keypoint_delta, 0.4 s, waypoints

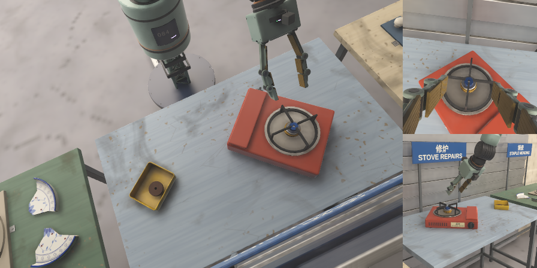R 177 702 447, 26 75 -61, -93 1 -38, 90. Camera 943, -13 91 39, 99 14 0

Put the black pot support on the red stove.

done
